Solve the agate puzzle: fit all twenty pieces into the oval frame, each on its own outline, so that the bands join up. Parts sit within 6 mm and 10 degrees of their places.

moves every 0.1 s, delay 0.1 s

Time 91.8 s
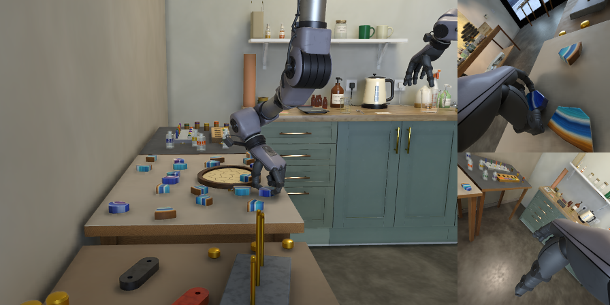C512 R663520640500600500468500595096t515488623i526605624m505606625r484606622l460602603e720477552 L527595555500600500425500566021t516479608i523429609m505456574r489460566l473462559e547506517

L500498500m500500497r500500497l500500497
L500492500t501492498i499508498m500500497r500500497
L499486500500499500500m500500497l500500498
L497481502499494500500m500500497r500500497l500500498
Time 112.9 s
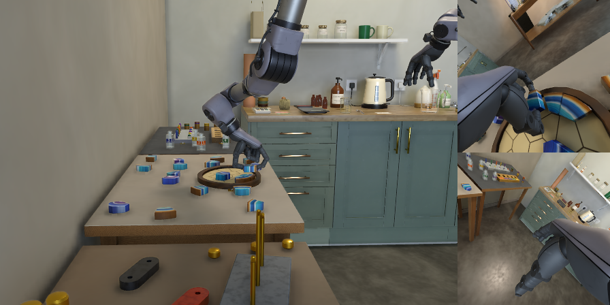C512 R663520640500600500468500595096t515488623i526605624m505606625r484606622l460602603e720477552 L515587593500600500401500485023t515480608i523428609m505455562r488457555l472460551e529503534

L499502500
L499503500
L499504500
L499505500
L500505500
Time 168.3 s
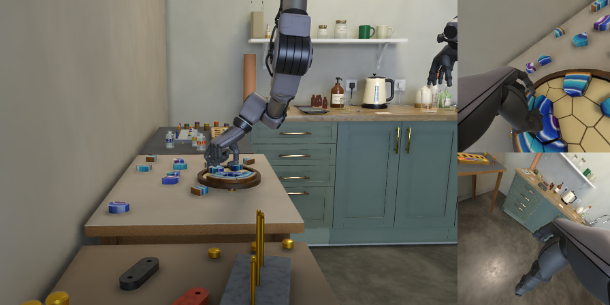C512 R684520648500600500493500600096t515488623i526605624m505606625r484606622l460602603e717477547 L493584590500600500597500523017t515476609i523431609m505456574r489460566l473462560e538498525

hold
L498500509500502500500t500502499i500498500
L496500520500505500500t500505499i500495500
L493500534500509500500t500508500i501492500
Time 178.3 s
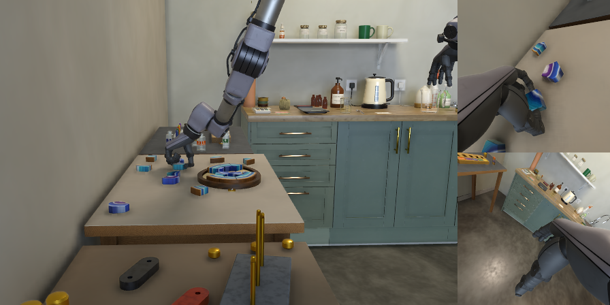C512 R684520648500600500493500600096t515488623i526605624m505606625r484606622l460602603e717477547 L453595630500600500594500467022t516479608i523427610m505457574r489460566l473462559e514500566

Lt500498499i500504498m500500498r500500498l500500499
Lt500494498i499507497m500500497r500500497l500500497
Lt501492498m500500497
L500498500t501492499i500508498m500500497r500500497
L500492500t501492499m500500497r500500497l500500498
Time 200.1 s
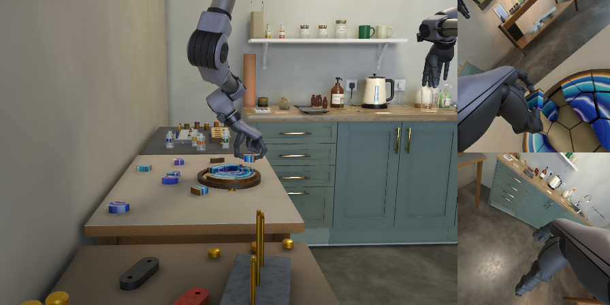C512 R667520627500600500520500598096t515488623i526605624m505606625r484606622l460602603e672477522 L516583607500600500400500496018t515477608i523432609m505456563r488458556l472460552e485491540

L500505482500492500500
L500508492
L500510498
L500507500
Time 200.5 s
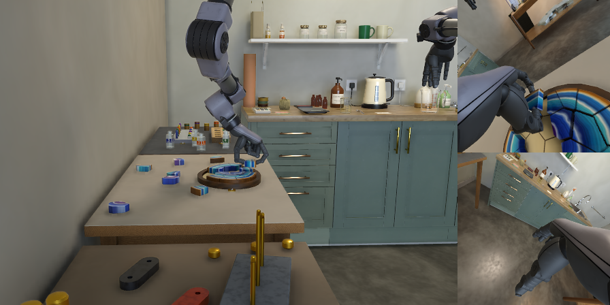C512 R667520627500600500520500598096t515488623i526605624m505606625r484606622l460602603e672477522 L516586600500600500401500485018t515477608i523432609m505456563r488458556l472460552e486490536

L500502501
hold
hold
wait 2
L500501500500499500500
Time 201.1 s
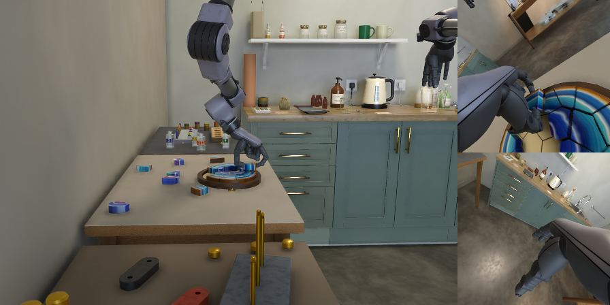C512 R667520627500600500520500598096t515488623i526605624m505606625r484606622l460602603e672477522 L516587601500600500401500486018t515477608i523432609m505456563r488458556l472460552e487490537

L499503500
L499504500
L500504500
L500505500
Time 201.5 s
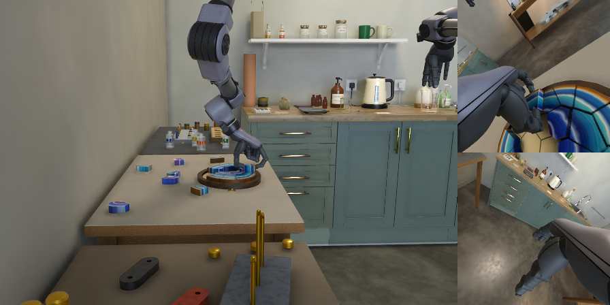C512 R667520627500600500520500598096t515488623i526605624m505606625r484606622l460602603e672477522 L515588601500600500401500485018t515477608i523432609m505456563r488458556l472460552e487490537

L500506500
L500505500
L500505500
L500505500
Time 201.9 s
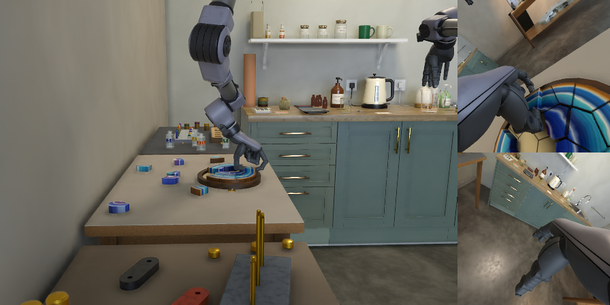C512 R667520627500600500520500598096t515488623i526605624m505606625r484606622l460602603e672477522 L515591600500600500401500485018t515477608i523432609m505456563r488458556l472460552e487491538

L500504500
L500503500
hold
hold
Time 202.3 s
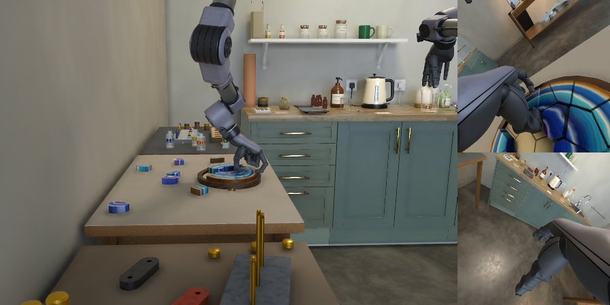C512 R667520627500600500520500598096t515488623i526605624m505606625r484606622l460602603e672477522 L515593601500600500401500485018t515477608i523432609m505456563r488458556l472460552e488492539

hold
Lt501496499i500504499
L500501500t499500500i500501500
Lt500501500i500499500
Lt500501500
Li500499500
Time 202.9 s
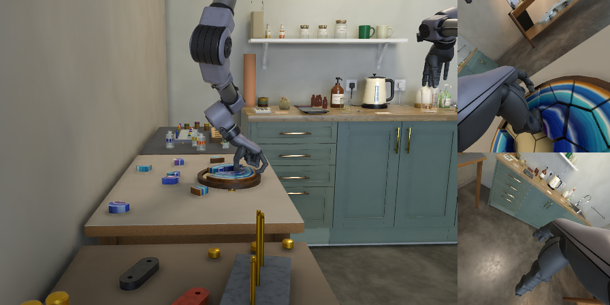C512 R667520627500600500520500598096t515488623i526605624m505606625r484606622l460602603e672477522 L515593601500600500401500485019t514478609i523431609m505456563r488458556l472460552e488492539

Lt500501499i500498500
L500499500t500504501i500495501
L500497500t500505500i500495500
L500495500t500503500m500500501r500500501l500500501
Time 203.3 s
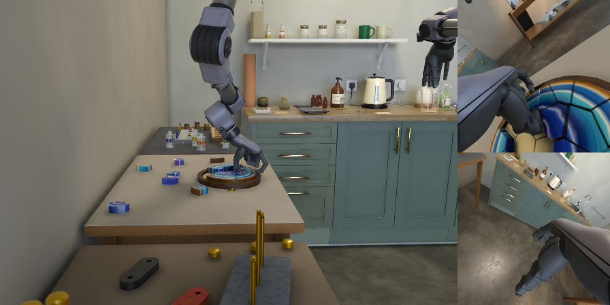C512 R667520627500600500520500598096t515488623i526605624m505606625r484606622l460602603e672477522 L515593601500600500401500485022t514480608i523429609m505456563r488458556l472460552e488492539

L499492501t501500499i500499500m500501505r500501505l500501504
L493488506500499500500t501501499i500498500m500500506r500502506l501502505
L484486513t501501500m500500506r500502506l500502506
L471487522500498500500m500500506r500501505
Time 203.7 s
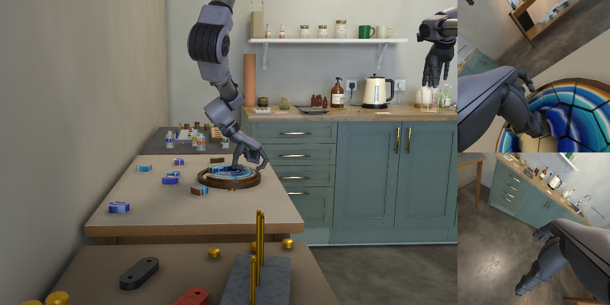C512 R667520627500600500520500598096t515488623i526605624m505606625r484606622l460602603e672477522 L514589601500600500401500484026t515482608i523425609m505456567r488459560l473461555e486491538

L462490529500496500500m500501505r500500504
L457494535500496500500l500500501
L456499536500496500500m500500502l500500501
L456500535500496500500
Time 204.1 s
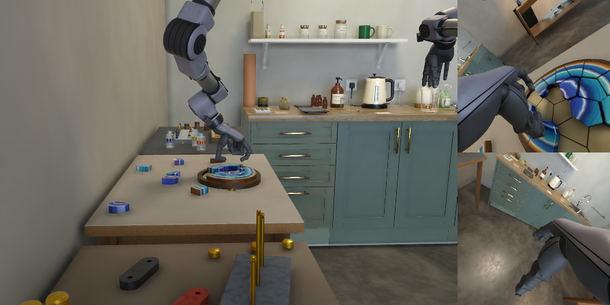C512 R667520627500600500520500598096t515488623i526605624m505606625r484606622l460602603e672477522 L499585613500600500402499480028t515484608i524424609m505457573r489460565l473462559e468488548

L455500535500496500500
L454500537501496500500
L454500537501496500500
L454501536500496500500
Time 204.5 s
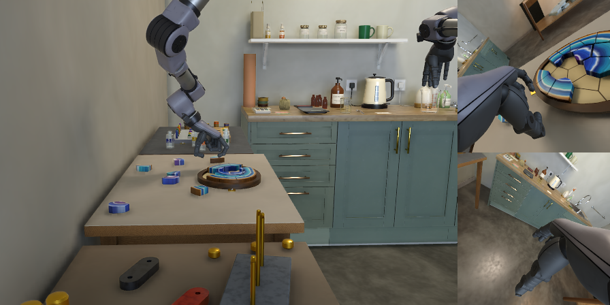C512 R667520627500600500520500598096t515488623i526605624m505606625r484606622l460602603e672477522 L479585629500600500403500474028t515484608i524424609m505457574r489460566l473462559e456485563

L456501535500496500500
L458502533500496500500
L463503528500496501500
L473504521
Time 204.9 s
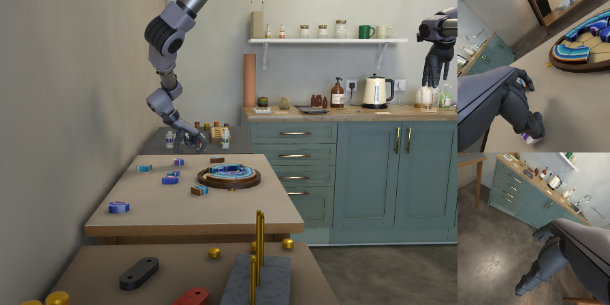C512 R667520627500600500520500598096t515488623i526605624m505606625r484606622l460602603e672477522 L459585644501600500405501468028t515484608i524424609m505457574r489460566l473462559e452484581

L483504514500499501500
L492503506
hold
L500501500500500500500
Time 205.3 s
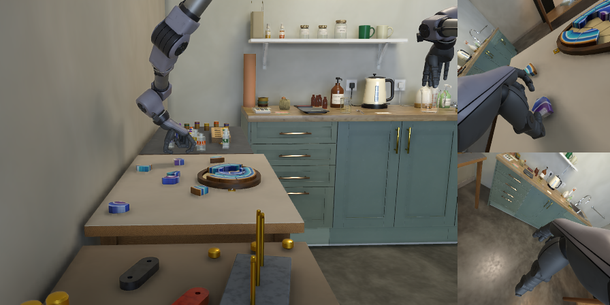C512 R667520627500600500520500598096t515488623i526605624m505606625r484606622l460602603e672477522 L451587650500600500406500465028t515484608i524424609m505457574r489460566l473462559e454485591

hold
hold
L499505500
L499510500
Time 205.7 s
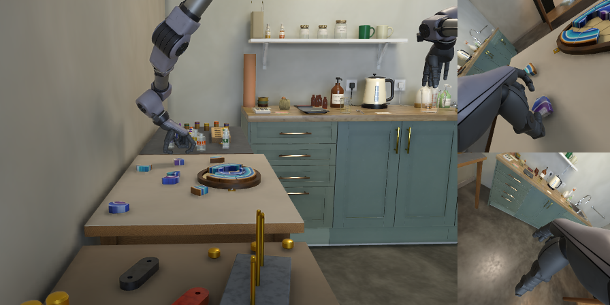C512 R667520627500600500520500598096t515488623i526605624m505606625r484606622l460602603e672477522 L451587650500600500406500465028t515484608i524424609m505457574r489460566l473462559e455485592

L501514501
L500515500
L500512500
L500508500t500496500i500501500
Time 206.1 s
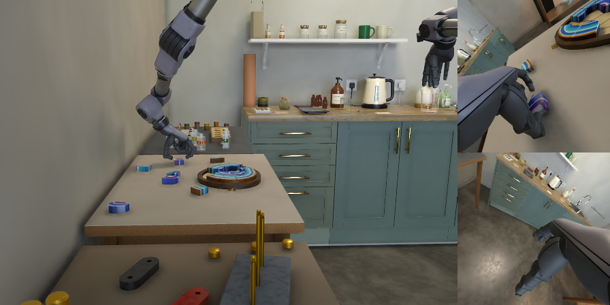C512 R667520627500600500520500598096t515488623i526605624m505606625r484606622l460602603e672477522 L451592650500600500406500465028t515484608i524424609m505457574r489460566l473462559e460488599

L500505500t500493500i500505500
L500502500
Li500505500
Lt500501500i500501500
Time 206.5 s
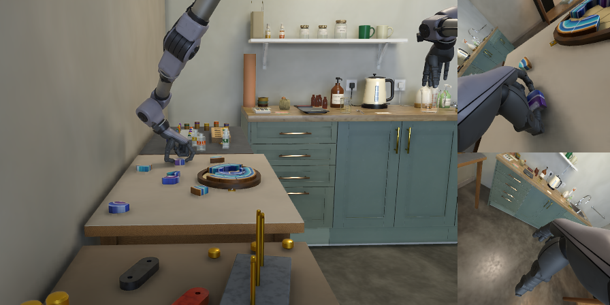C512 R667520627500600500520500598096t515488623i526605624m505606625r484606622l460602603e672477522 L451595650500600500406500465022t515479609i523427609m505457574r489460566l473462559e462488603

Lt501498499i500503499m500500499r500500499l500500499
Lt501494498i500506498m500500497r500500497l500500497
Lt501493498i500507498
L500498500t500492498i499508497m500500497r500500497
L500493500m500500497r500500497l500500498
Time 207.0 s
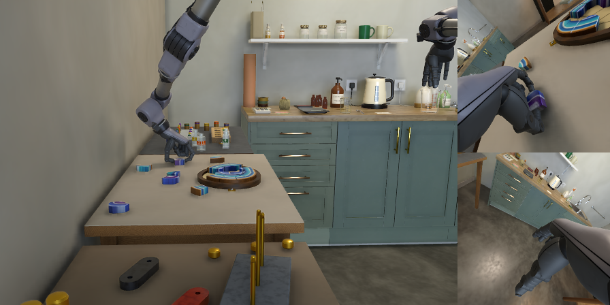C512 R667520627500600500520500598096t515488623i526605624m505606625r484606622l460602603e672477522 L451595650500600500406500465020t516478608i523429609m505456572r489460563l473462557e462488602

L500487499500501500500t501492498m500500497l500500498
L506481493500502500500m500500497r500500497l500500498
L516478486500502500500m500500497r500499497l500500498
L529481474500504500500
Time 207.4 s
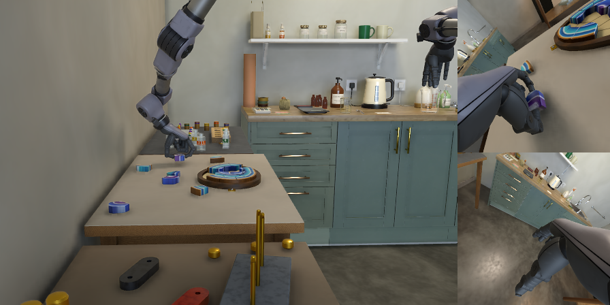C512 R667520627500600500520500598096t515488623i526605624m505606625r484606622l460602603e672477522 L452589649500600500406500467020t515478608i523429609m505456568r489460560l473462555e457487593

L539485466500506499500m500500497r500499498l500499498
L544492462501507499500
L546497461501507499500m500500497r500499498l500499498
L547499459500507499500
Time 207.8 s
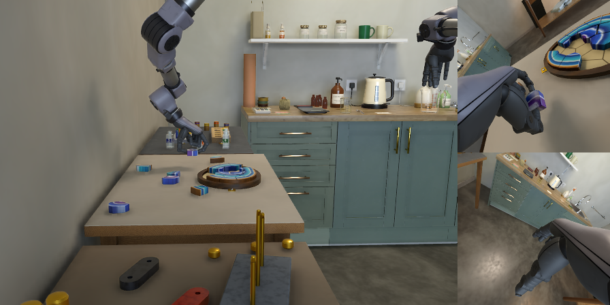C512 R667520627500600500520500598096t515488623i526605624m505606625r484606622l460602603e672477522 L467583636499600500403499474020t515478608i523429609m505456565r488459557l473462553e451482572

L545500460500507499500
L545501460500507500500i499508497m500499499r500499499l500499499
L546502460500507500500
L543503463500507499500
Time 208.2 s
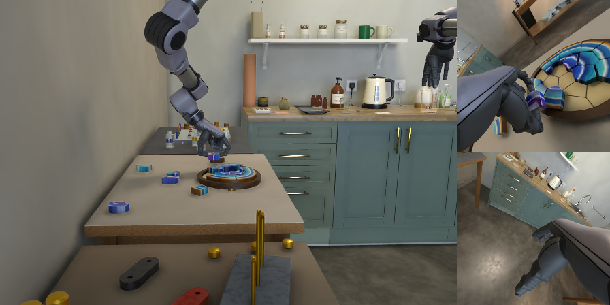C512 R667520627500600500520500598096t515488623i526605624m505606625r484606622l460602603e672477522 L487583618499600500401499485020t515478608i523429609m505456563r488458556l473461551e458484555

L538505467500506499500
L527508476500504500500
L518509484499503500500
L508505492
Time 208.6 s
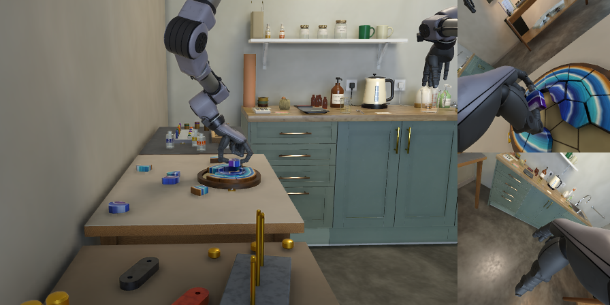C512 R667520627500600500520500598096t515488623i526605624m505606625r484606622l460602603e672477522 L504586604500600501400500493020t515478608i523429609m505455562r488457555l472460551e473488542

hold
L499500500
hold
hold
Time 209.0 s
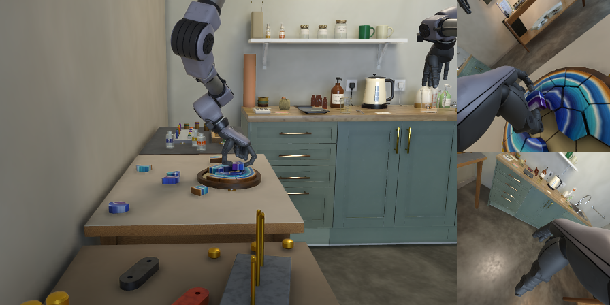C512 R667520627500600500520500598096t515488623i526605624m505606625r484606622l460602603e672477522 L506587602500600500400500495020t515478608i523429609m505455562r488457555l472460551e476489541

hold
L500500500500499500500
L499502501500497500500
L499504500
L499505501
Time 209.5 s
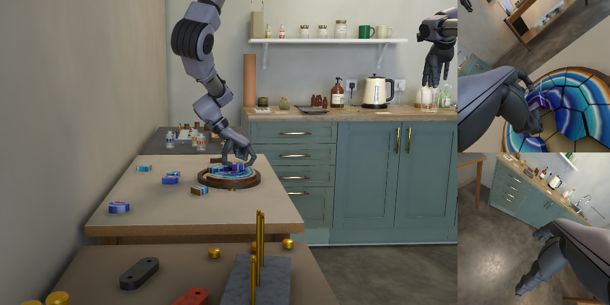C512 R667520627500600500520500598096t515488623i526605624m505606625r484606622l460602603e672477522 L506588602500600499400500492020t515478608i523429609m505455562r488457555l472460551e476489542

L500505501
L500505500
L500504500
hold
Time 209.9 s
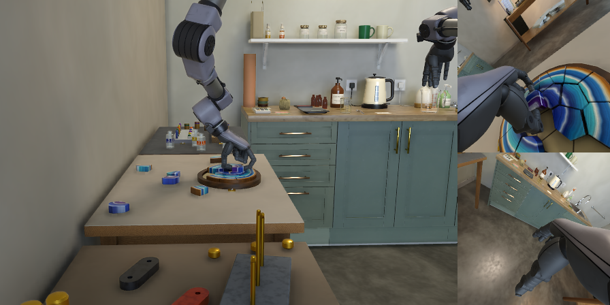C512 R667520627500600500520500598096t515488623i526605624m505606625r484606622l460602603e672477522 L506590602500600500400500492020t515478608i523429609m505455562r488457555l472460551e477490542

hold
hold
L500500499500502500500t501496499i499504499
L500500499500503500500t500499500i500501500
L500500500500502500500t500501500i500499500
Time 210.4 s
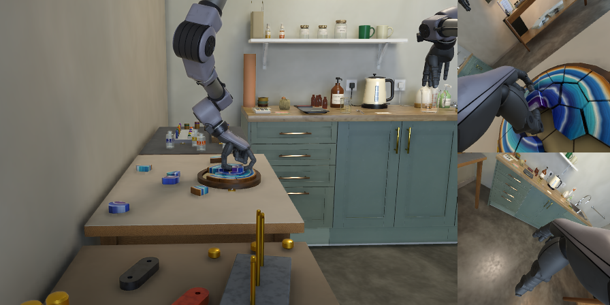C512 R667520627500600500520500598096t515488623i526605624m505606625r484606622l460602603e672477522 L506590602500600500400500494021t515478608i523429609m505455562r488457555l472460551e477490543

Lt500501500
Lt500501500i500499500
L500499500t500501500i500499500
Lt500503500i500497500
